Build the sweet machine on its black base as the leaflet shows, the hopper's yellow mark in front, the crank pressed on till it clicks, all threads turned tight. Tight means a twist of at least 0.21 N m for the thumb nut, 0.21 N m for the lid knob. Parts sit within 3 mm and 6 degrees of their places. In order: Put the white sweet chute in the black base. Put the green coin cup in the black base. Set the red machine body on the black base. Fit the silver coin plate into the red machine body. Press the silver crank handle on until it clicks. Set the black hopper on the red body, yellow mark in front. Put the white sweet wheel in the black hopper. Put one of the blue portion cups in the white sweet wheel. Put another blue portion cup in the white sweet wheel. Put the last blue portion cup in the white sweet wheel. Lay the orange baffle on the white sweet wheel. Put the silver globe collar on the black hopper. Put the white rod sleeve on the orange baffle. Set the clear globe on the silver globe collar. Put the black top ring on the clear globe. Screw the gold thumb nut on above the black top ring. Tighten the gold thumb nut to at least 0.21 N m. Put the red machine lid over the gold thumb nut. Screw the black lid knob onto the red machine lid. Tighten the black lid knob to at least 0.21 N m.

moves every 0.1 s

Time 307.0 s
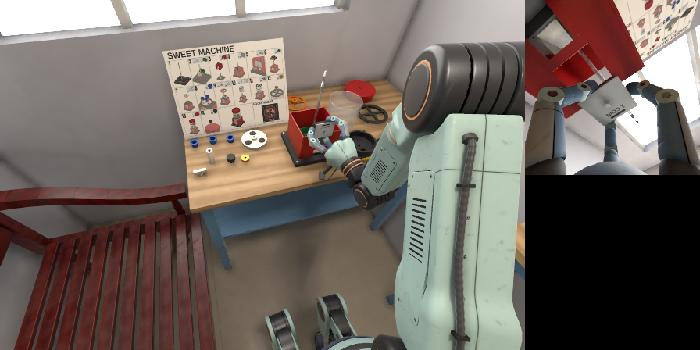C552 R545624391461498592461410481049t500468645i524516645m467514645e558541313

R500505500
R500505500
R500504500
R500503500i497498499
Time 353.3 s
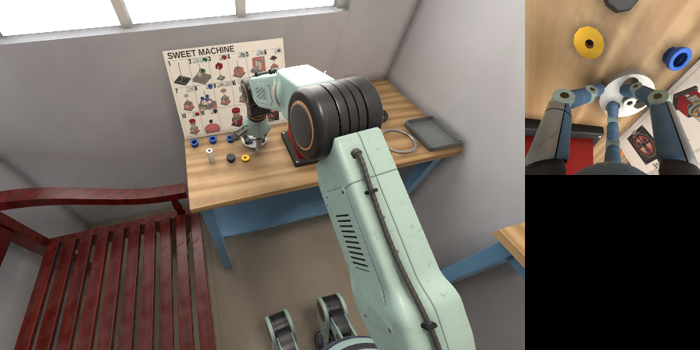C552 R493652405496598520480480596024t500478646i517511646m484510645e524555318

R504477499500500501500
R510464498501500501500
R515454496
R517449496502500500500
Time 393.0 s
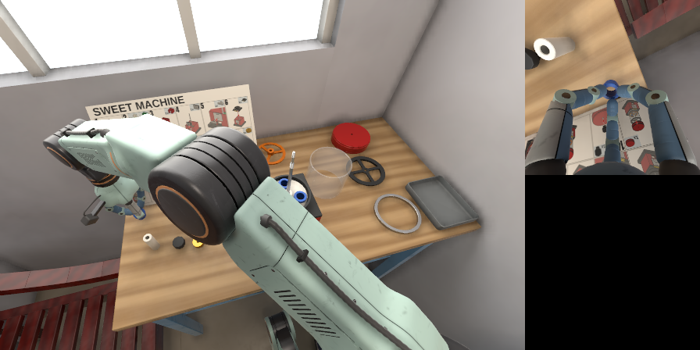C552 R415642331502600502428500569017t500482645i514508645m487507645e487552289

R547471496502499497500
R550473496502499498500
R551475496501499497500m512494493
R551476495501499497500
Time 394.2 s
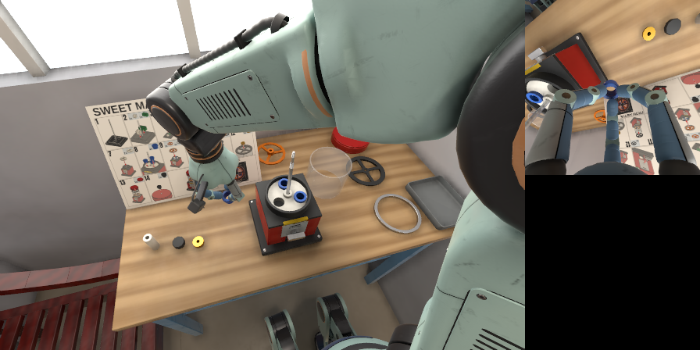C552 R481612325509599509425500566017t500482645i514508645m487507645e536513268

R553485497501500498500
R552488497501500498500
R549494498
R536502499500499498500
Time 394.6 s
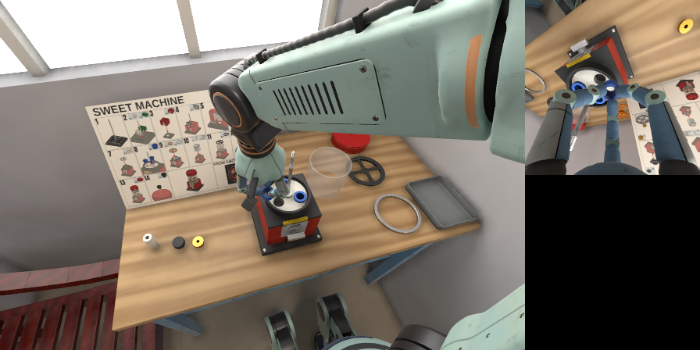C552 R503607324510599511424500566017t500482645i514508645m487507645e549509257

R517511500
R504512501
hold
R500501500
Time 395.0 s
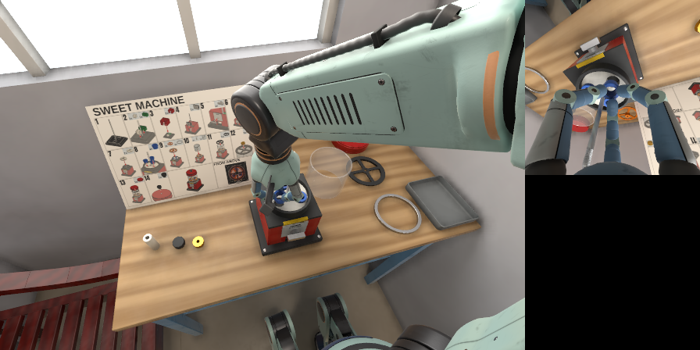C552 R508611324511599511424502565017t500482645i514508645m487507645e549509256

hold
hold
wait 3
R500501500
R500504500
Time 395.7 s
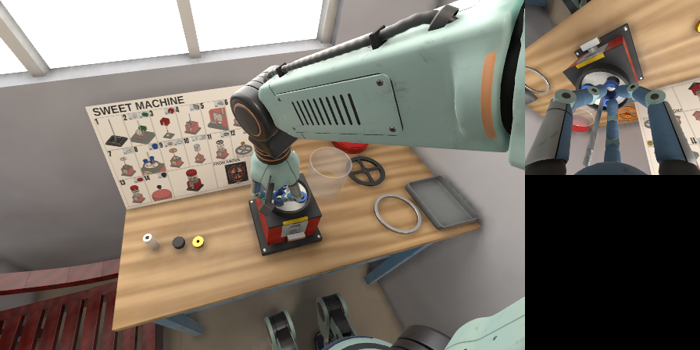C552 R508611324512599511424502565017t500482645i514508645m487507645e549509256

R500506500501500501500
R499506501
R499505501
R499505500500500501500
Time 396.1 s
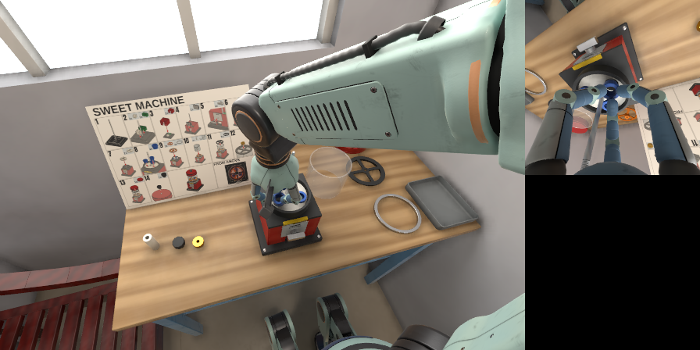C552 R507613324511599512424500565017t500482645i514508645m487507645e548509257

R500506500
R501506500
R500505500
hold
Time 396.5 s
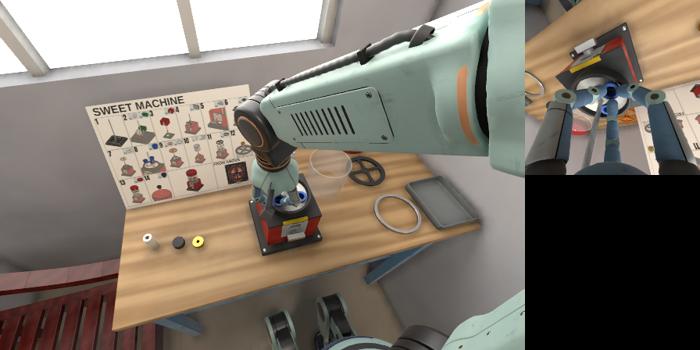C552 R507616324510599512424500565017t500482645i514508645m487507645e548509257

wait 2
Rt500508496i489494494m510494494
Rt500504498i495497497m505497497
Rt500497500i503502500m496502500
Rt500494502i507504502m492505502
Rt500493502i508505502m491505502
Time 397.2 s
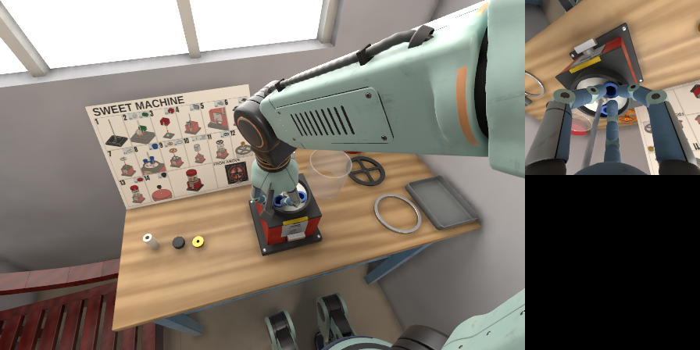C552 R507616324510599512424500565018t500481645i514508645m486508644e548509258

Rt500496501m494504502
R500498500
R500493500i504502501
R500488500
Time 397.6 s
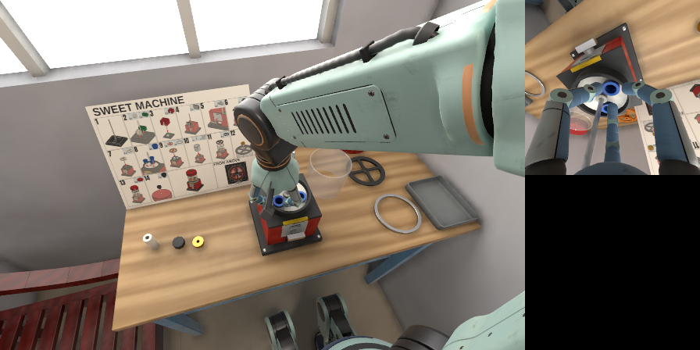C552 R507614324510599512424500565033t500476646i521512647m479512647e548509257

R500489500i501500500
R500492500i499500500
hold
hold
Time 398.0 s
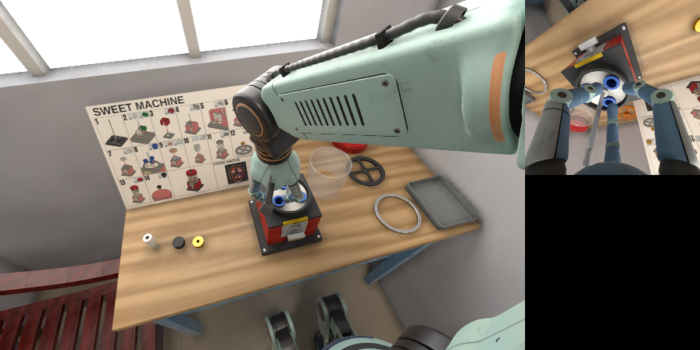C552 R507611324510599512424500565033t500476646i522513647m479512647e549509255

hold
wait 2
R498499495498500502500
R495497491495500504500
R494498488494500505500
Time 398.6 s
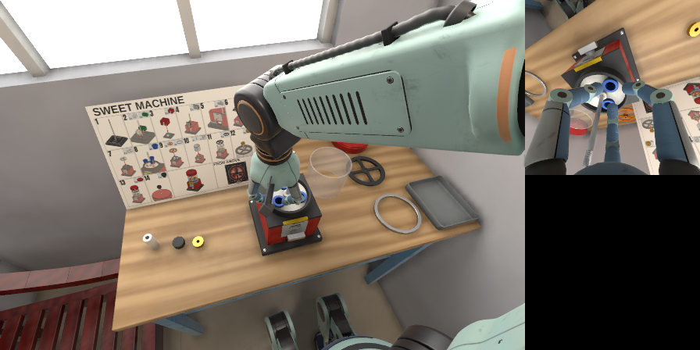C552 R506610322507599508424500565033t500476646i521513647m479512647e550508255

R493501489494500505500
R495502492495500504500
R497502495496500503500
hold
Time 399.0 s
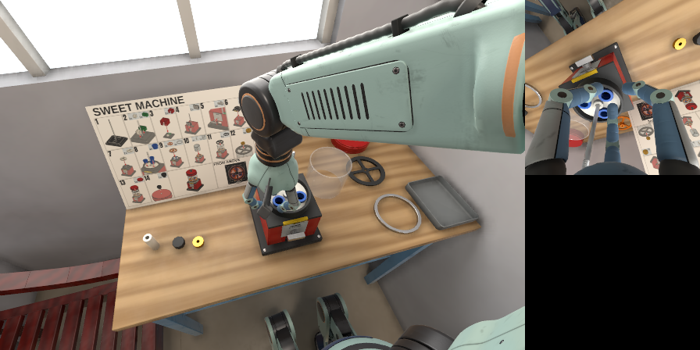C552 R504610319502600502424500565033t500476646i521513647m479512647e550508254

R500500500499500501500
R500500500
hold
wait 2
Rt500497501i503501501m498501501
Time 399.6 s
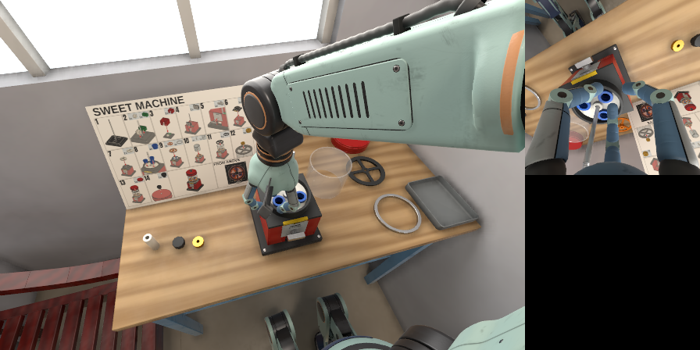C552 R504611318500600500424500565033t500476646i521513647m479512647e550508255

Rt500483505i514508504m486508504
Rt500466505i532518504m468518504
Rt500451500i543525500m457525500
Rt500461496i537521496m463521496
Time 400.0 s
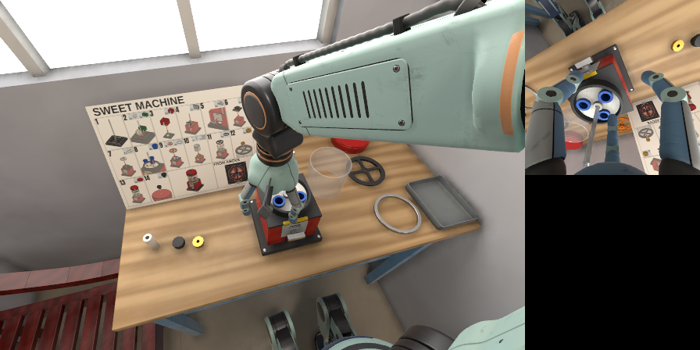C552 R504611318500600500424500565113t500435651i555532651m444532651e550508255

Rt500475495i523513495m477513495
hold
hold
hold
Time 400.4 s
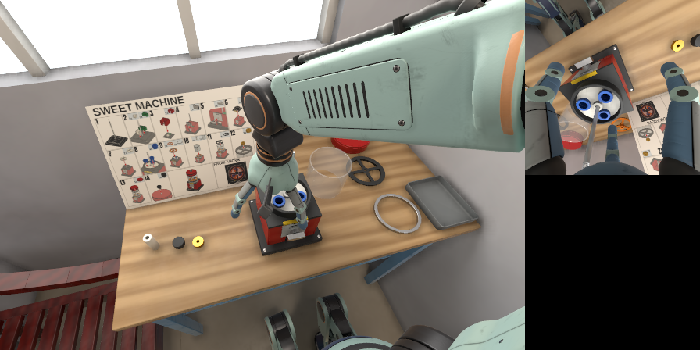C552 R504611318500600500424500565142t500419647i571541647m429541647e550508255

hold
R500490505500501500500t500512500i490494500m510494500
R500480510501501500500
R502477515501501501500t500511499i491495499m509495499
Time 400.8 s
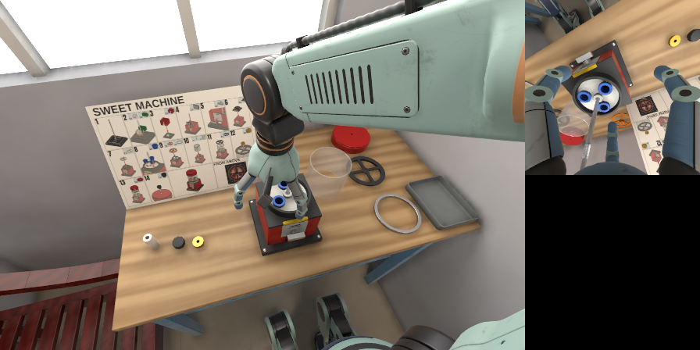C552 R504605321500600501425499566126t500429647i561535647m438535647e550508254

R505480518501501501500t500507499i492495499m508495499
R508484522501501501500t500506500i491495500m509495500
R509488524501501501500t500505500i490494500m510494500
R509492525501502500500t500505500i490494500m510494500
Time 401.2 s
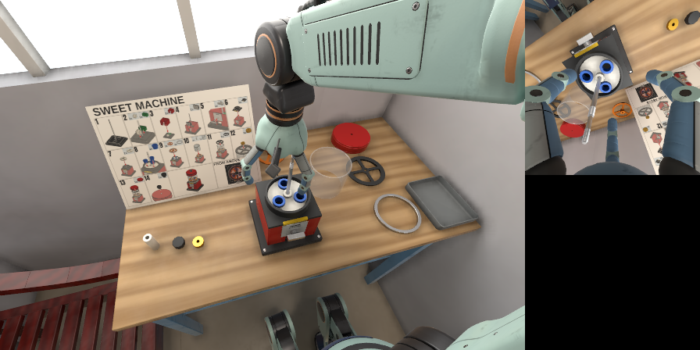C552 R508599331498600502426497567105t500437647i551530647m448530647e548509256

R510495526501502500500t500506500i490494500m510494500
R510499527501501501500t500507500i490494500m510494500
R509501527501501501500t500508500i490494498m510494498
R509504527t500509500i490494494m510494494
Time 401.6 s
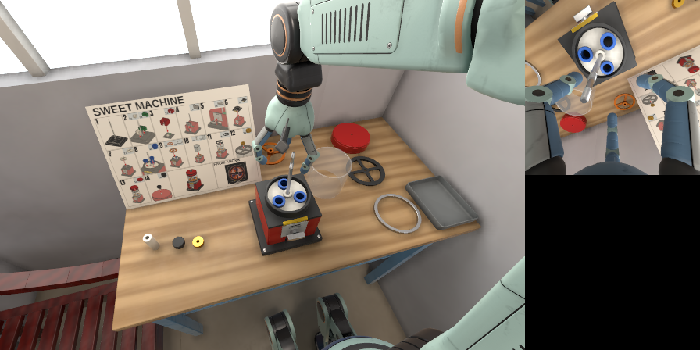C552 R512598343497600503427496569081t500445647i539523646m460522646e545510262

R508507526502501500500t500509500i490494490m511494490
R507510526502501501500t500508500i489494488m511494488
R506512525501501501500t500511494i490494491m510494491
R505514525t500512491i490495495m509495495
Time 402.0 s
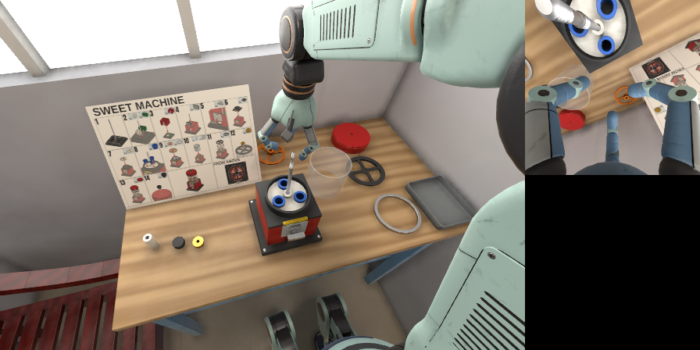C552 R515603354496600504428495569052t500458644i526515633m474515633e542513271

R505516524501501500500t500512488i491495498m509495498
R504517522502502501500t500512491i495497500m505497500
R503517521t500509494i496498500m504498500
R502519521t500507498i498499500
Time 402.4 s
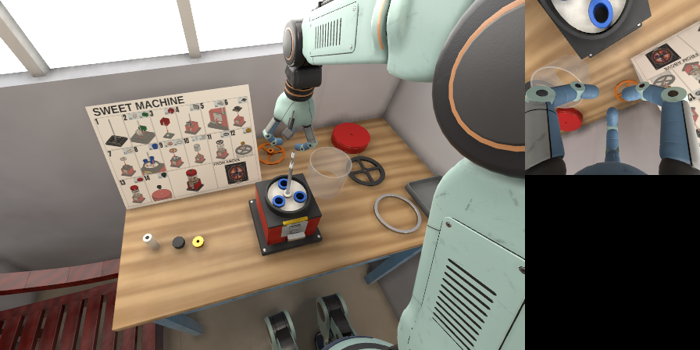C552 R516611363496600505429493571033t500472633i519511633m480511633e541516280

R502520521501501501500t500505499
R502521520t500505500
R501521518501501501500t500505500
R499523518t500504499i497498498m503498498
